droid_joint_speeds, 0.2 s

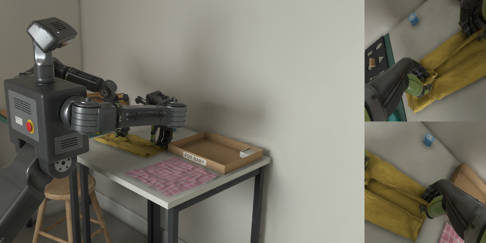R joints 84 19 -92 84 69 -71 62, 524 -8 28, -30 4 -95, 94 15 -30, 20, tips 15 29 124, 21 64 125, 4 64 125, -13 65 122, -28 67 109. L joints 97 47 -109 109 73 -66 74, 465 173 36, -31 -10 -95, -94 -8 32, 22, tips 15 -28 125, 21 -65 125, 4 -65 125, -13 -66 121, -28 -68 109. Torso joints 307. Base. Camera -737 -1421 753, 67 67 -31, 71 -71 2

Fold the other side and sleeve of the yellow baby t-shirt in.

[0.00, -0.01, 0.02, -0.03, 0.11, -0.08, -0.06, 0.79, 0.000, 0.000, 0.000, 0.000, 0.000, 0.000, 0.000, 0.000, 0.000, 0.000, 0.000, 0.000, 0.000, 0.000, 0.000, 0.00, -0.01, 0.02, 0.00, 0.18, -0.08, -0.06, 0.77, 0.000, 0.000, 0.000, 0.000, 0.000, 0.000, 0.000, 0.000, 0.000, 0.000, 0.000, 0.000, 0.000, 0.000, 0.000, 0.000, 0.000, 0.000, 0.00]
